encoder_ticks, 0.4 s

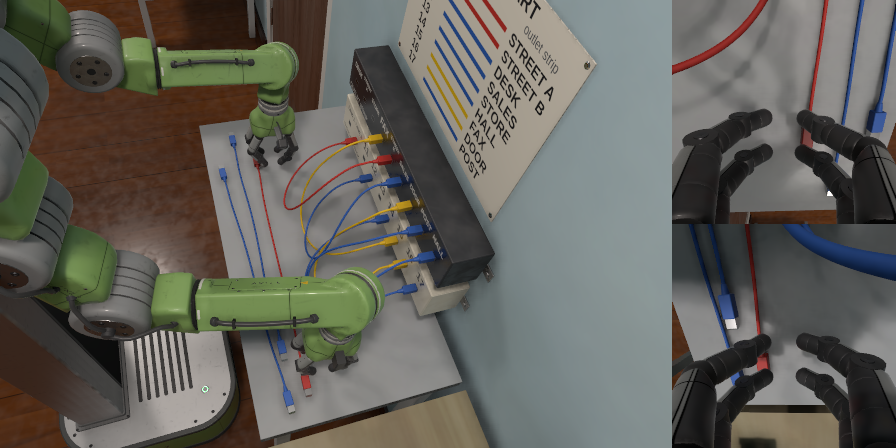R joints 15 -10 19 85 136 125 126, 390 -281 46, -9 1 -100, 99 -8 -9, 21, tips 18 -18 147, 18 19 146, -18 19 147, -18 -19 147. L joints 0 -31 65 50 32 -104 32, 409 197 47, -4 0 -100, -100 1 4, 21, tips 19 18 146, 18 -18 146, -18 -18 147, -18 19 147. Torso joints 797. Base. Camera 254 -530 925, 23 49 -84, 95 -29 10
2216,1939,2266,3017,3593,3466,3485,21,18,-18,147,18,19,146,-18,19,147,-18,-19,147,2046,1701,2782,2611,2417,869,2410,21,19,18,146,18,-18,146,-18,-18,147,-18,19,147,797,0,0,2048

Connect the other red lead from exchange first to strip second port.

2216,1936,2268,3019,3593,3465,3484,22,18,-19,147,18,19,146,-18,19,146,-18,-19,147,2046,1698,2782,2616,2417,867,2410,21,19,18,146,18,-18,147,-18,-19,147,-18,18,147,797,-3,0,2048
